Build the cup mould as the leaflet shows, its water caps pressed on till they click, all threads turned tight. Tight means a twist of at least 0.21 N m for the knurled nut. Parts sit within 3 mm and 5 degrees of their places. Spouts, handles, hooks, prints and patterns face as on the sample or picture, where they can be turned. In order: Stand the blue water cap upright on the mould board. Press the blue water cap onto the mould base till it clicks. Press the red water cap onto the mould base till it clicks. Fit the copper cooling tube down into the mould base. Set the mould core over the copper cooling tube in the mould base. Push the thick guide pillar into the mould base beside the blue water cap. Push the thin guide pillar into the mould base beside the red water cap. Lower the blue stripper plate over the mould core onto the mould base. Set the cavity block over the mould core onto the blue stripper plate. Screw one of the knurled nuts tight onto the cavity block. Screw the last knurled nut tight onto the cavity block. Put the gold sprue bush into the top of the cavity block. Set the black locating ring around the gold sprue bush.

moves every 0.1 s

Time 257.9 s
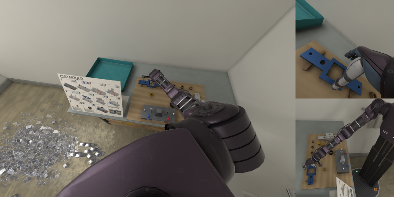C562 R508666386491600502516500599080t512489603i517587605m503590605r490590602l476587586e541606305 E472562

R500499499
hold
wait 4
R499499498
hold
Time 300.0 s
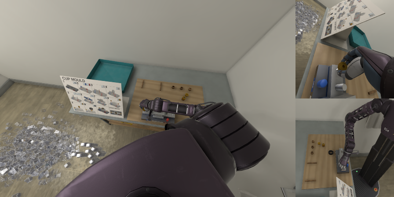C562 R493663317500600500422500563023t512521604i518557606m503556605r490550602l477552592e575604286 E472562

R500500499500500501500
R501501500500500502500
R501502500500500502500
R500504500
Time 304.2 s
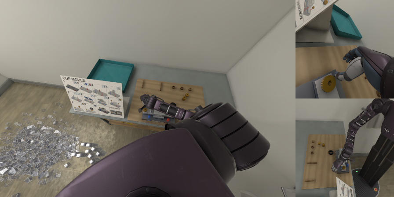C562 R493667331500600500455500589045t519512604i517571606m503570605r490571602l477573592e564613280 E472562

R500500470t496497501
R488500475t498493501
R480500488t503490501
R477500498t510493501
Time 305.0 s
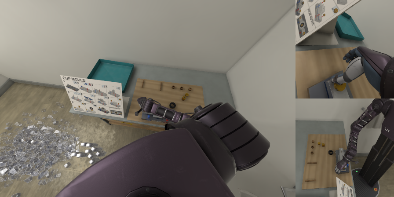C562 R488668327500600500455500589057t525501604i517571606m503570605r490571602l477573592e560615278 E472562

R524500507t495511501e521490504
R517501482t490504501
R502501470t491499500
R490502473t492491500
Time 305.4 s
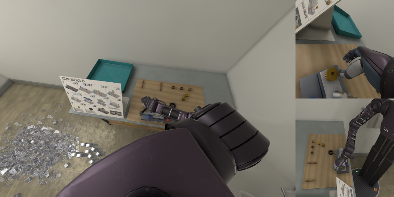C562 R494667325500600500455500589034t513524603i517571606m503570605r490571602l477573592e565613275 E472562

R480502483500499500500t496484501
R477501494t504482501
R479500505t513484502
R486500514t520492503
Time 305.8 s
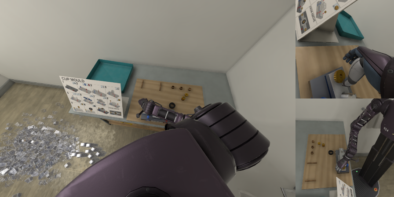C562 R488668324501600500454501589055t493503601i517571606m503570605r490571602l477573592e559615276 E472562

R500499522t526500503
R512500523t530505503
R514501503t529507502
R509501480t519507500
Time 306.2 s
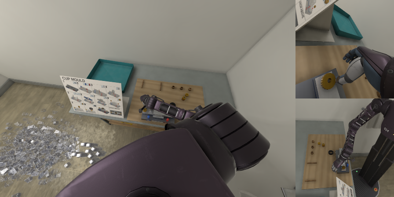C562 R493668330500600500454500589053t516505604i517571606m503570605r490571602l477573592e564613279 E472562

R499500470t512504499
R489501473t511497499
R479500483t513492500
R473499495t517495500e483507502
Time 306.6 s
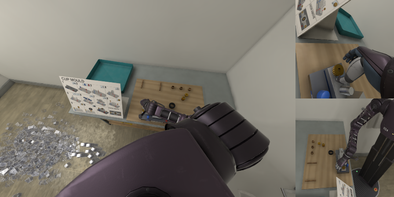C562 R491668322500600500454500589054t516503604i517571606m503570605r490571602l477573592e562615273 E472562

R478499511t511503500e484504511
R491501520t495502501
R510501526t489502501
R523500523t488502501
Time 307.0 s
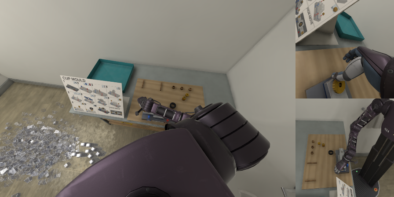C562 R488668327500600500454500589051t524506604i517571606m503570605r490571602l477573592e561615278 E472562

R523500500t487500500
R515501475t489497500
R500500469t496499500
R488500477t500498500
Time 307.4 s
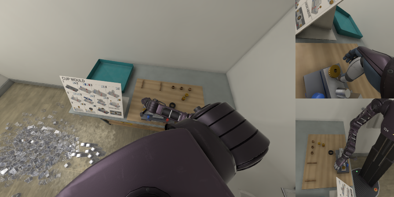C562 R494668324500600500454500589049t509508605i517571606m503570605r490571602l477573592e565614275 E472562

R481500490t503499500
R479500500t505501500
R482500510t506504500
R487500518t505508500
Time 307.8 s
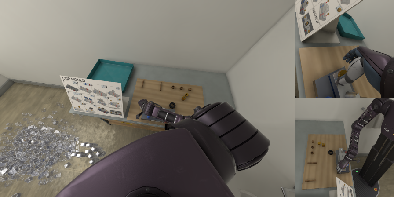C562 R488669322500600500454500589058t512500604i517571606m503570605r490571602l477573592e560616274 E472562

R496499526t503511500
R506499529t498512500
R521500518t494510500e517489511
R530500503t493504500
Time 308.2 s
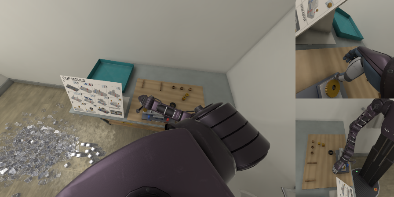C562 R490668331500600500455500589046t516511604i517571606m503570605r490571602l477573592e561614279 E472562

R523500494t497498500
Rt498496501
hold
Rt500497500
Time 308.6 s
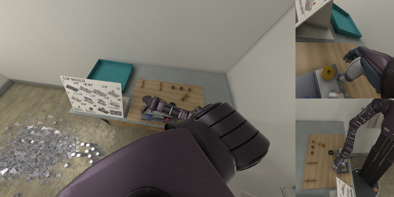C562 R496669330500600500454500589049t513509605i517571606m503570605r490571602l477573592e566612279 E472562

hold
R500500500
hold
R501500499
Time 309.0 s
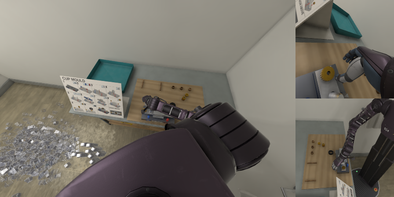C562 R496669330500600500454500589050t513508604i517571606m503570605r490571602l477573592e566612278 E472562

hold
hold
hold
R497499489
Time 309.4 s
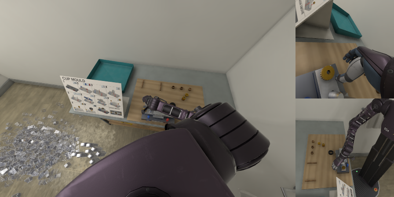C562 R496669329500600500454500589050t513508604i517571606m503570605r490571602l477573592e566612278 E472562

R494499478
R489500476
R485500482
R481500492
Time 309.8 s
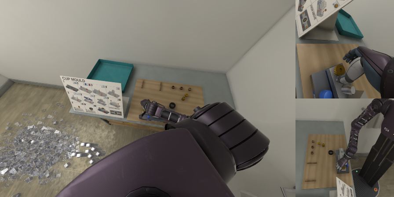C562 R492669321500600500454500589052t510505604i517571606m503570605r490571602l477573592e564614274 E472562

R480500501t503503501
R483500511t503505501
R489500518t502508501
R498500526t501510500
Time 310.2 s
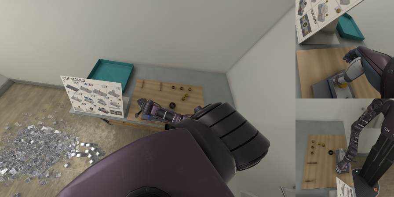C562 R487669324500600500454500589057t517501605i517571606m503570605r490571602l477573592e559616276 E472562

R508500529t497512500
R522500519t493510500
R530501502t491505500
R521500484t497498500
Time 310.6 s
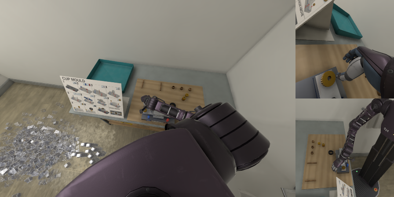C562 R495669329500600500454500589044t513513605i517571606m503570605r490571602l477573592e563613277 E472562

R504499475t499495500e510499487
R490499476
R484500483
R481501492
